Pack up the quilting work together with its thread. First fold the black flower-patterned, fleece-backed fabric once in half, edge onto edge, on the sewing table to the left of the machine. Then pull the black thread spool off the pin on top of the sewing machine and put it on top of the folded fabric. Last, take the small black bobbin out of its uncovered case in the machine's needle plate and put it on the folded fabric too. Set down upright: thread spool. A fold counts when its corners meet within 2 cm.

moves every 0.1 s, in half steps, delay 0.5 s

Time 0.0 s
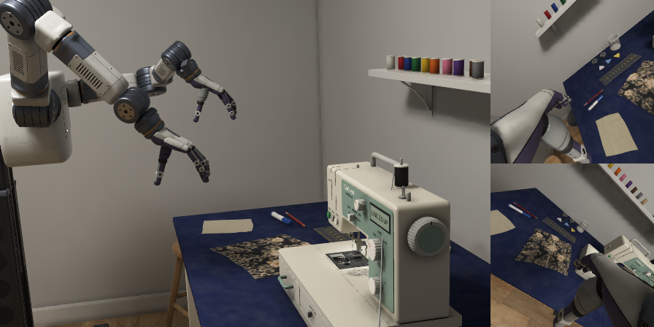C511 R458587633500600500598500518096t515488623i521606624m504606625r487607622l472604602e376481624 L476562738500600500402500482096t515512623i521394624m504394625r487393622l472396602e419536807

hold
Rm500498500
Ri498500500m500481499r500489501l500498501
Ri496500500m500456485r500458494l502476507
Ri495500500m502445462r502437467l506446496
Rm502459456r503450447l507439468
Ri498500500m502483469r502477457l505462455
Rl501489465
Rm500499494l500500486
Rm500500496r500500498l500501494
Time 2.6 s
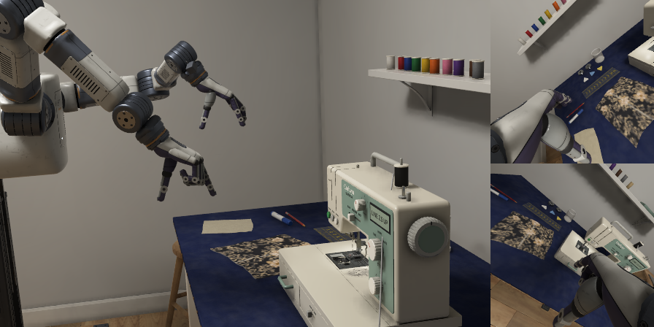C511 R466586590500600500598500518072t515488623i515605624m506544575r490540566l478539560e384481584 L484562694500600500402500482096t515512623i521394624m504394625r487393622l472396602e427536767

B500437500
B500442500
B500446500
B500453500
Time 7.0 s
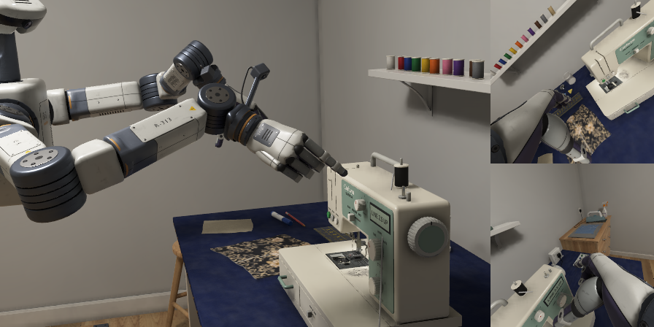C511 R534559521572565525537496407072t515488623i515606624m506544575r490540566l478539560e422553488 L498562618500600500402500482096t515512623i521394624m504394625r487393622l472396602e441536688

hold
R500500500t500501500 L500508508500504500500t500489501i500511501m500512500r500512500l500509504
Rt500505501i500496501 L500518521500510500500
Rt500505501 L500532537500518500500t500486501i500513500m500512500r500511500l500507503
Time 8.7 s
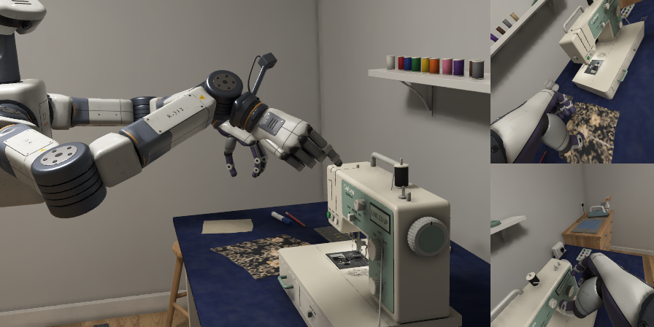C511 R537557528569567528538500407033t515514625i516579625m506544575r490540566l478539560e430553493 L498589648500600500406500535044t515482624i521424625m504422625r488422622l473421609e425555721

R522502504m500500502r500500501l500500501e512494513 L500566575500540500500
Rm500500501 L499566573499540498500
L500568566499538498500
R499502498t500499500 L501566556499532498500
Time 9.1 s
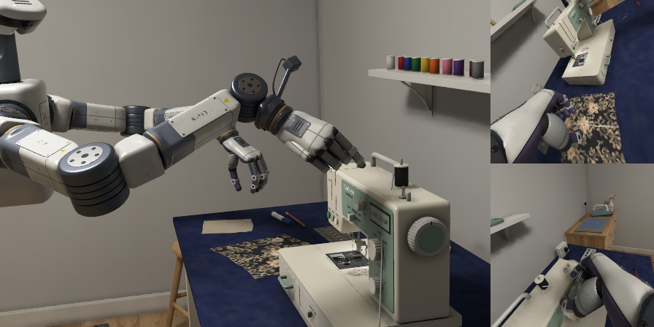C511 R549559531569567528538500407026t515518624i516574625m506544574r490540566l479539559e438555501 L498603663500600499420501560039t516478624i521425625m504424625r488423622l473421609e415562730

L506564536502524499500
L508564514502516499500
L509560495502510499500
L508554485
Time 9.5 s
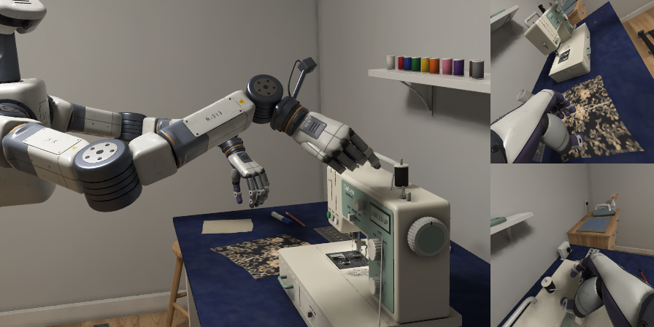C511 R555560533569567528538500407028t515517624i515577625m506544574r490540566l478539559e442555505 L498617679500600499440501580044t515483624i521424625m504423625r488423622l473421609e411568732

L508540483
L505526488e509502489
L503512495e505498496
hold
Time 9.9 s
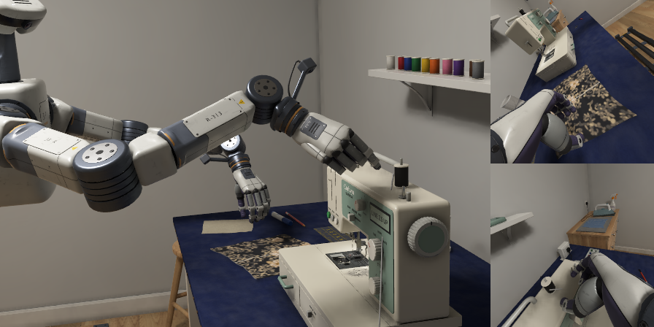C511 R555560532569567528538500407029t515516624i515577625m506544574r490540566l479539560e442555505 L499631687501600498455502589044t515483624i521424625m504423625r488423622l473421609e412574728

hold
hold
hold
L502508499
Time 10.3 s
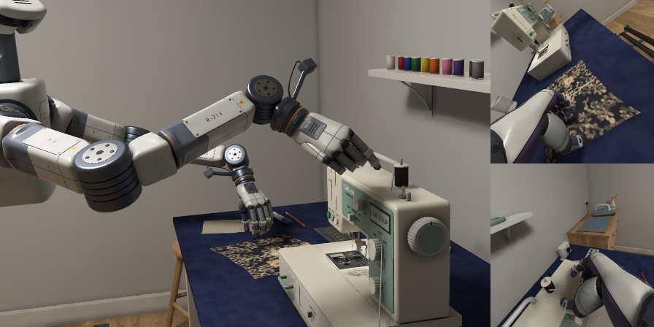C511 R555560532569567528538500407029t515516624i515577625m506544574r490540566l479539560e442555505 L501640684501600499457501590044t515483624i521424625m504423625r488423622l473421609e415577724

L501520498
L501528496
L499528498
L500522500
L500514500
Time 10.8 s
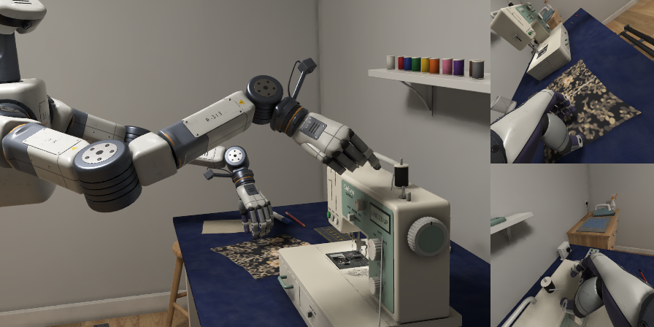C511 R555560532569567528538500407029t515516624i515577625m506544574r490540566l479539560e442555505 L501640684501600499457501590044t515483624i521424625m504423625r488423622l473421609e415577723

L500506500
hold
hold
L500502500
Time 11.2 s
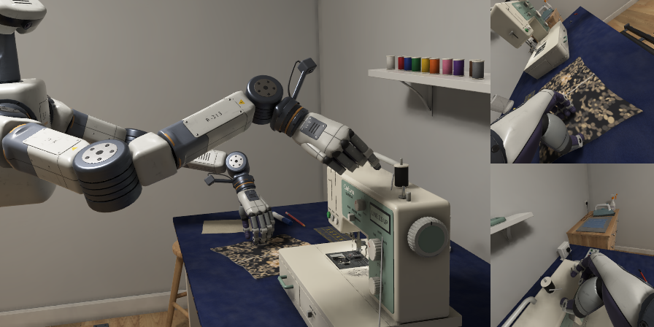C511 R555560532569567528538500407029t515516624i515577625m506544574r490540566l479539560e442555505 L501645684501600499457501590044t515483624i521424625m504423625r488423622l473421609e415579721

Lt499500500
Lt500495500i500505500m500505500r500505500l500504500
hold
Li500505500m500505500r500505500l500504500
Lt500496500i500505500m500505500r500505500l500505500
Lt500496500i500505500m500505500r500505500
Lt500496500i500506500m500505500r500505500l500505500
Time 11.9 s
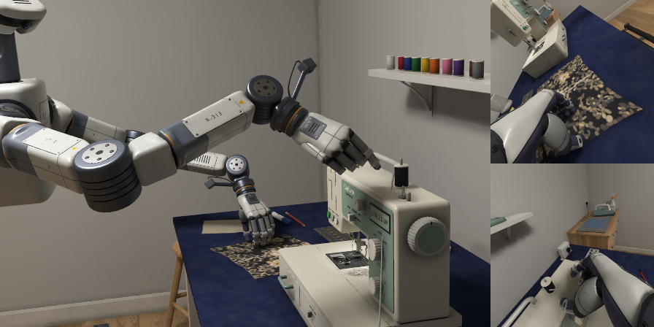C511 R554560532569567528538500407029t515516624i515577625m506544574r490540566l479539560e442555505 L501647684501600499457501590044t515483624i521424625m504423625r488423622l473421609e415580720

Lt500495500i500506500m500505500r500505500l500505500
Lt500495500i500506500m500505500r500505500l500505500
Lt500495500i500507500m500505500r500505500l500505500
Lt500495500i500507499m500505500r500505500l500505500
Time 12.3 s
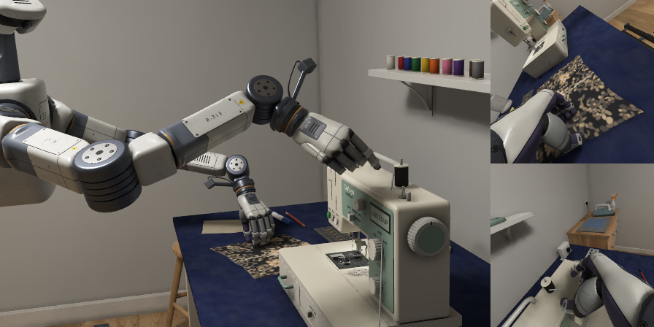C511 R554560532569567528538500407029t515516624i515577625m506544574r490540566l479539560e442555505 L501647684501600499457501590035t515479624i521429626m504429625r488429622l473426609e415580720

Lt500495500i500508499m500505500r500505500l500505500
Lt500495500i500508499m500505500r500506500l500505500
Lt500494500m500505500r500506500l500505500
Lt500493500i500506500m500505500r500506500l500506500
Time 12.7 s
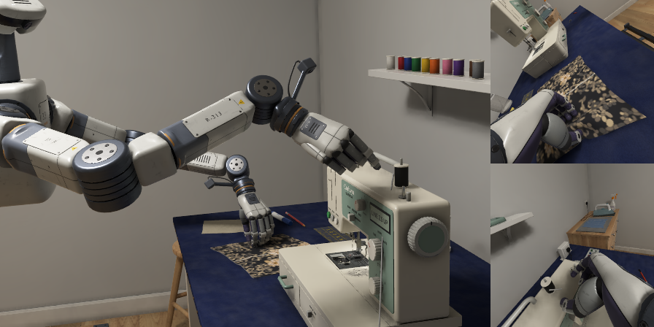C511 R554560532569567528538500407029t515516624i515577625m506544574r490540566l479539560e442555505 L501647684501600499457501590024t515474625i521434626m504435625r488435622l472433609e415580720

Lt500493500i500506500m500505500r500506500l500506500
Lt500492499i500506499m500505499r500506500l500506500
Lt500492499i500507498m500506499r500506499l500506500
Lt500494499m500506499l501505500
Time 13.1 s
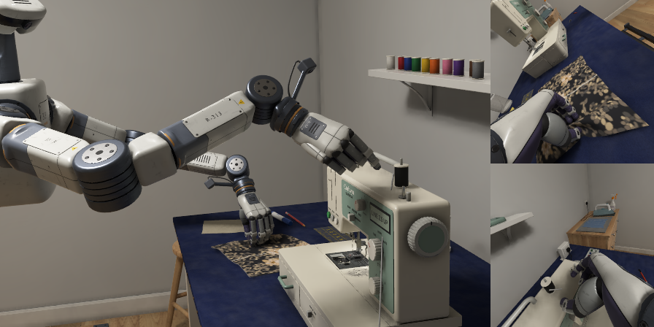C511 R554560532569567528538500407029t515516624i515577625m506544574r490540566l479539560e442555505 L501647684501600499457501590013t515470625i521442626m504442625r488442622l472439609e415580721

Lt500496499
Lt501486496i499506498m500503498
Lt503470488i498514494m501507496
Lt505457477i497522489m501510493
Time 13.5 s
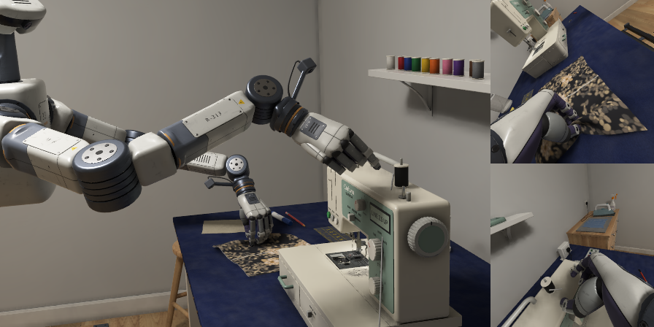C511 R554560532569567528538500407029t515516624i515577625m506544574r490540566l479539560e442555505 L501647684501600499457501590002t515465626i521448626m504447626r488449622l472446609e415580721

Lt506455474i497524487m501512493
hold
Lm501511494
Lt506457475
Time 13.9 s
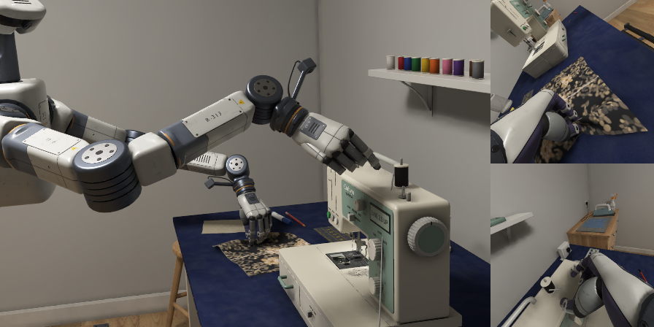C511 R554560532569567528538500407029t515516624i515577625m506544574r490540566l479539560e442555505 L501647684501600499457501590000t515464626i522448626m504449626r487453621l473451609e415580721

hold
L499498498t506457475i497526487
L501492498
L504478493501500498500
L505462488501500496500t506457475
L509454479502500493500
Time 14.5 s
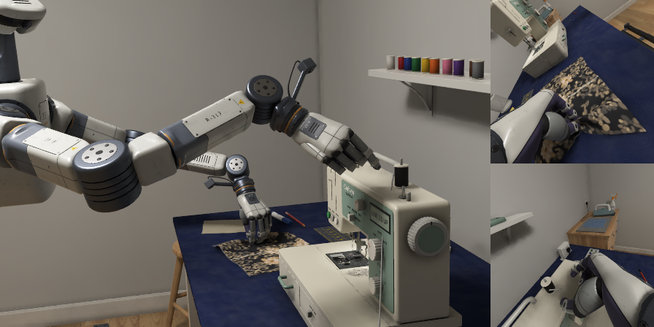C511 R554560532569567528538500407029t515516624i515577625m506544574r490540566l479539560e442555505 L501647684501600499457501590000t515461625i521447626m503451625r488453621l473451609e415580721

L512450470502500493500
L519452455504500493500
L526456443504500493500e523478487
L527468432504502493500e528482475
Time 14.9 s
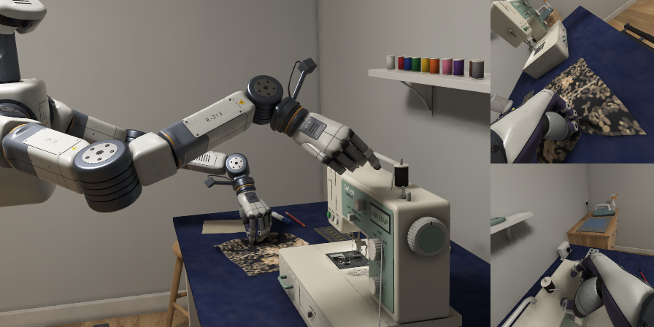C511 R555560532569567528538500407029t515516624i515577625m506544574r490540566l479539560e442555505 L501645683501600500457501590000t515460625i522447626m502451624r488453621l473451609e415579721

L530478429504502493500e534490464
L531492425502500491500e532498458
L532508427502500491500
L529520432504500493500
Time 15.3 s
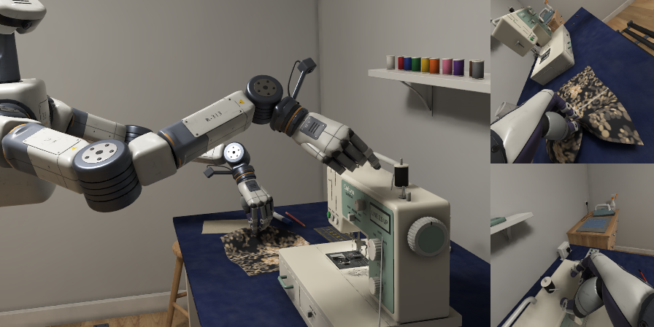C511 R554560532569567528538500407029t515516624i515577625m506544574r490540566l479539560e442555505 L504635677506600502457501590000t515460625i522447626m502451624r488453621l473451609e416576722

L525530441503500495500
L520540451501500496500
L515546465
L511540478
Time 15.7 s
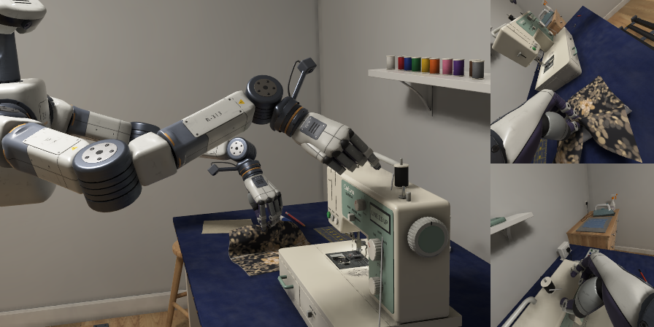C511 R554560532569567528538500407029t515516624i515577625m506544574r490540566l479539560e442555505 L510630662512599504458501591000t515460625i522447626m502451624r488453621l473451609e423574716

L506526490
L501516496
hold
hold
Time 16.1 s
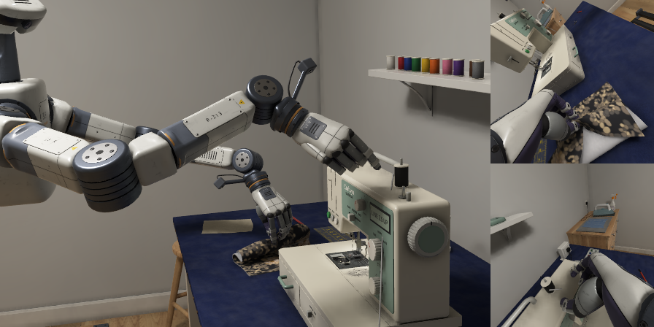C511 R555560532569567528538500407029t515516624i515577625m506544574r490540566l479539560e442555505 L516636649516599506458502591000t515460625i522447626m502451624r488453621l473451609e428576704

hold
hold
hold
L501498502
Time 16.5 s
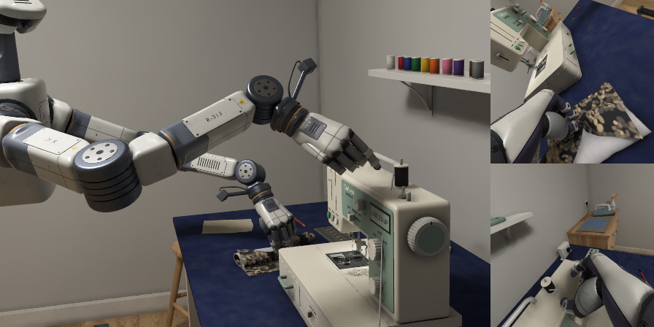C511 R555560532569567528538500407029t515516624i515577625m506544574r490540566l479539560e442555505 L517642646516599506458502591000t515460625i522447626m502451624r488453621l473451609e429579699

hold
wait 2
L502500499t505461479i497524489m502508496r500498501l499498500
L501500498t502479490i498511495m501499498r499492501l500496500
L501500496t500501498i499494499m501490500r500489500l499488500
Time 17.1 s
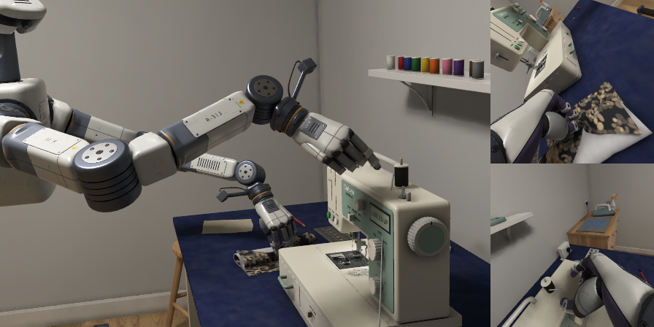C511 R555560532569567528538500407029t515516624i515577625m506544574r490540566l479539560e442555505 L517642646516598506458502591000t515460625i522447626m502451624r488453621l473451609e429579699

L503500495t500510500i500490499m501487501r500487500l500487500
L503500495t500512500i500490499m502487501r500490500
L504498493t500510501m501493501l500493500
L505496488t500503500i500498500m500498500r500497500l500496500
L506494484i500501500
L511492474m500501500
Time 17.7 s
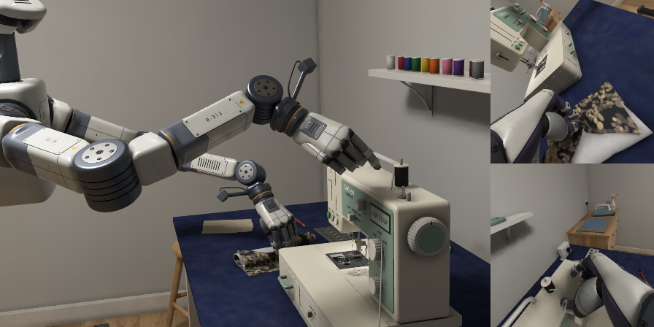C511 R555560532569567528538500407029t515516624i515577625m506544574r490540566l479539560e442555505 L518642646516598506458502591000t515460624i521445626m503447624r487447622l472446609e429579699

L516490467
L517482464
L515470471
L508450483e513470503
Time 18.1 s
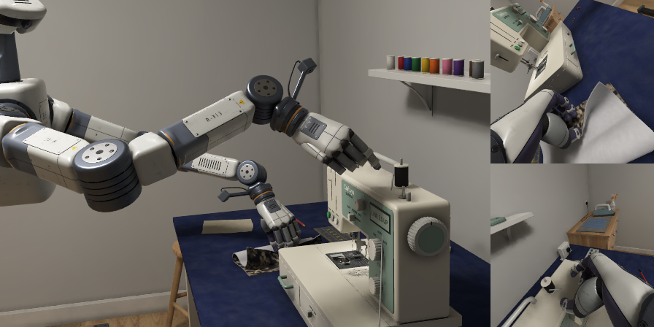C511 R554560532569567528538500407029t515516624i515577625m506544574r490540566l479539560e442555505 L519642644516598506458502591020t515471624i521435625m504435625r487437622l472435609e430579697

L499436498
L486432518
L473440537
L455456560
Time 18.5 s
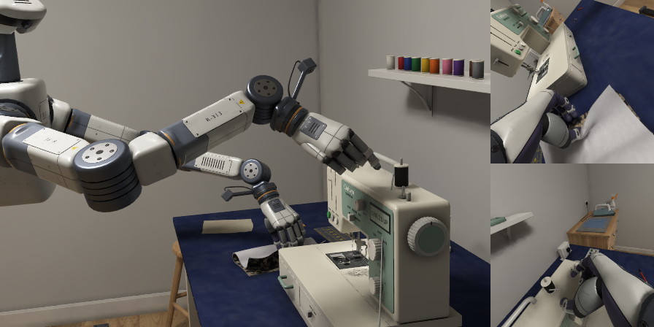C511 R555560532569567528538500407029t515516624i515577625m506544574r490540566l479539560e442555505 L521639638516599506458502591019t515470624i521437625m504436625r487436622l472434609e433577691

L440472577
L434482583e446496598
L437484580e446490588
L438486577
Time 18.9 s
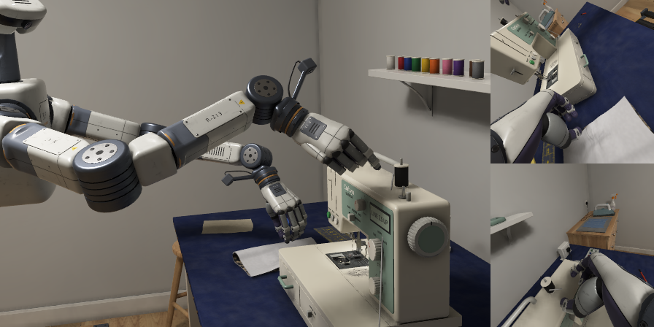C511 R555560532569567528538500407029t515516624i515577625m506544574r490540566l479539560e442555505 L521627637517598506458502591018t515470624i521437625m504436625r487436622l472434609e434571695

L438486577
L435484580
L434482585
L433482587
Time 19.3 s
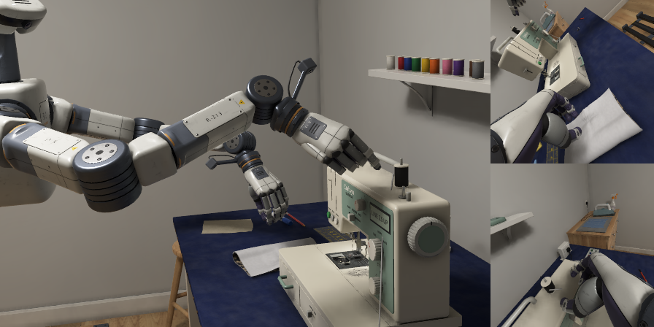C511 R555560532569567528538500407029t515516624i515577625m506544574r490540566l479539560e442555505 L510620652517598506458502591018t515470624i521437625m504436625r487436622l472434609e425569715

L437482580e426478556
L451486561e443478541
L469492540
L486498518
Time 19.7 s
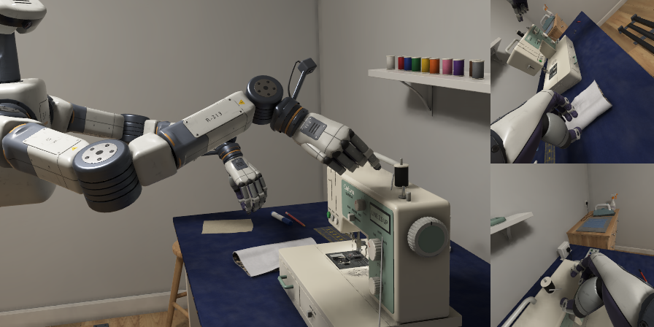C511 R555560532569567528538500407029t515516624i515577625m506544574r490540566l479539560e442555505 L497616669517598506458502591018t515470624i521437625m504436625r487436622l472434609e411568732

R502500499 L497500505
hold
L500500500
R502500501t500501500
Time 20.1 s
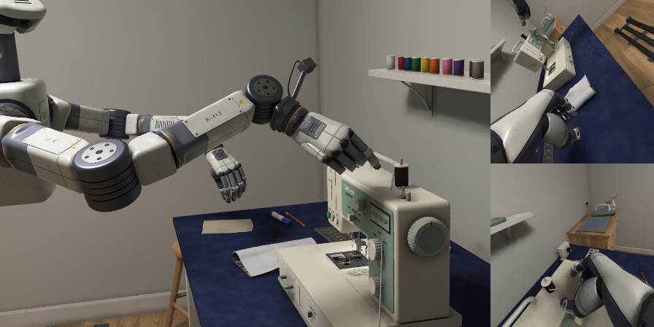C511 R554560532569567528538500407029t515516624i515577625m506544574r490540566l479539560e442555505 L484612685517598506458502591018t515470624i521437625m504436625r487436622l472434609e396564743

R511504503t501508499i501493499m500500499r500500499l500500499
R523510508t500503500i500497500m500499500r500501500l501500500
R539518512t501510499i501490499m500500499r500500499l500500499
R548522516t500498501i500502501m500500501r500500501l500500501
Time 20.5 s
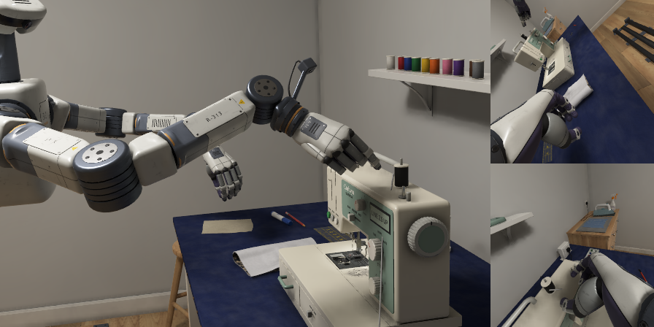C511 R555560532569567528538500407029t515516624i515577625m506544574r490540566l479539560e442555505 L482612687517598506458502591018t515470624i521437625m504436625r487436622l472434609e394563745

R546520514
R539514514m500500501
R532510512t500498500i499501500
R527508509
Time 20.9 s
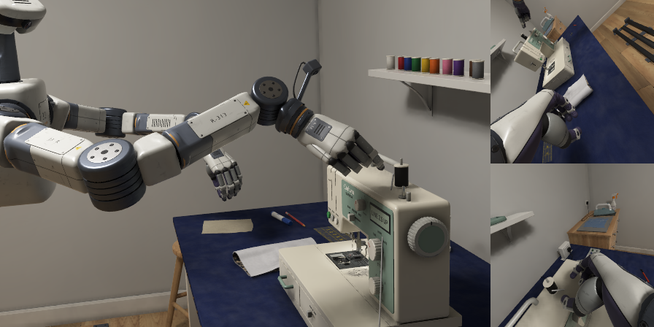C511 R558562533569567528538500407022t515521624i515573625m506543574r490540566l479539559e443555507 L482612687517598506458502591018t515470624i521437625m504436625r487436622l472434609e394563745

R522506506
R516504506
R507502504
hold
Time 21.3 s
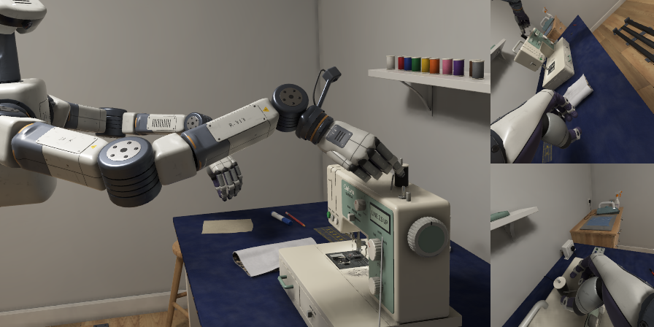C511 R567566536569567528538500407024t515520625i516574626m506543575r490540567l478539560e449556515 L482612687516598506458502591018t515470624i521437625m504436625r487436622l472434609e394563745

R499500498
hold
Rt500506500i500494500
hold
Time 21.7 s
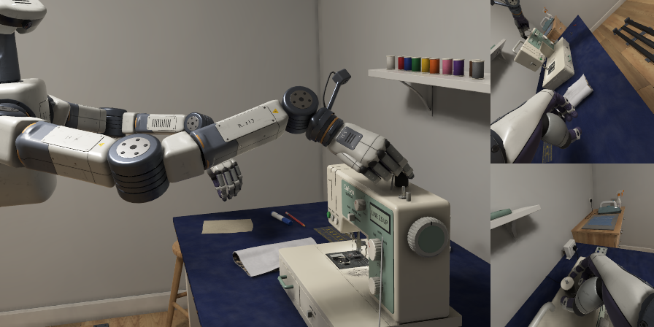C511 R572567538569567528538500407025t515519625i515574626m506543575r490540567l478539560e452555520 L482612687516598506458502591018t515470624i521437625m504436625r487436622l472434609e394563745

Rt500506500i500494500
Rt500505500i500494500
Rt500505500i500494500
Rt500505500i500494500
Rt500504499i501495499r500500499l501500499
Rt501513496i502487496m500500497r500500497l501500498
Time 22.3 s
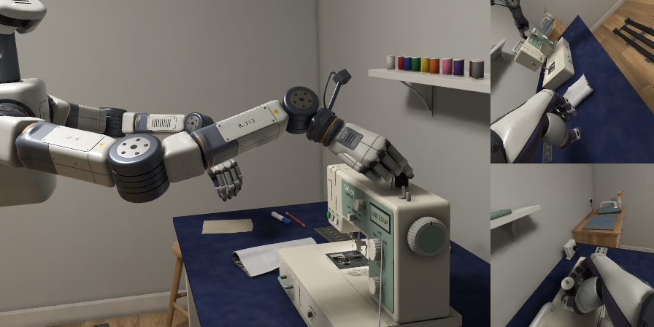C511 R572567538569567528538500407019t515523625i515570626m506543574r490540567l478539560e452555521 L482612687516598506458502591018t515470624i521437625m504436625r487436622l472434609e394563745

Rt501521493i503479492l501500497
Rt502523492i504478492m500500497r500500497
Rt502524492i504477492m500500497r500500497l501500497
Rm500500497r500500497
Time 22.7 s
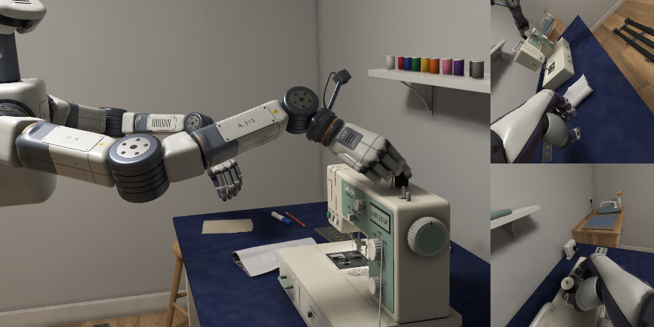C511 R572567538569567528538500407013t515527625i515566626m506543574r490540567l478539560e452555521 L482612687516598506458502591018t515470624i521437625m504436625r487436622l472434609e394563745

Rm500500497r500500497l500500498
Rm500500497r500500497l500500498
hold
R500498500m500500497r500501497l500501498
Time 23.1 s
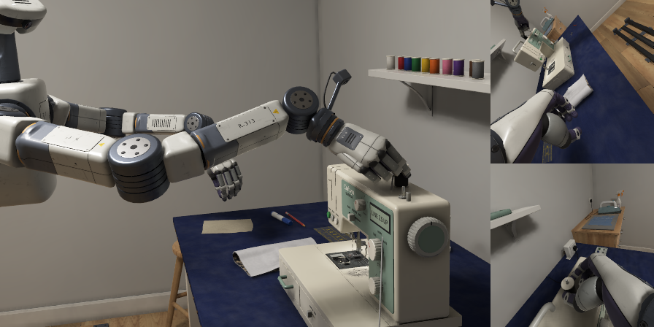C511 R572567538569567528538500407010t515528624i516564625m506544572r490540564l479539557e452555521 L482612687516598506458502591018t515470624i521437625m504436625r487436622l472434609e394563745

R500494500
R500486500m500500497l500501498
R500472500
R500458500m500501498r500501499l500501499
R500446500e507468504
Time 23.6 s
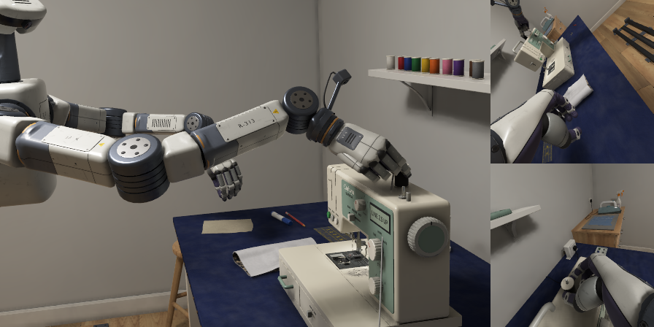C511 R572567538569567528538500407010t515528624i516564626m506544567r490540559l479539554e452555521 L482612687516598506458502591018t515470624i521437625m504436625r487436622l472434609e394563745

R500442500
R500450500r499501499
R501464502
R501480502
